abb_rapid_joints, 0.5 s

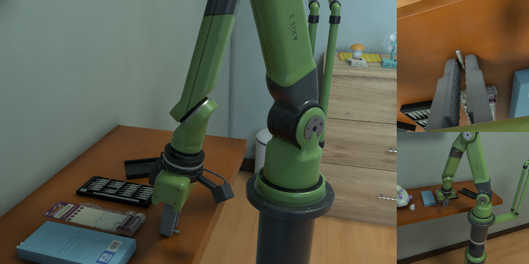R joints -50 14 147 -45 17 85, 192 170 -2, 21 0 -98, 0 100 0, 9. Camera -24 702 431, 26 -88 -39, -96 -28 -1
MoveAbsJ [-50.2,14.0,146.8,-44.7,16.9,84.9], vmax, fine, tool0;
g_MoveTo 9.3;

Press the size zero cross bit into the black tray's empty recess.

g_MoveTo 0.3;
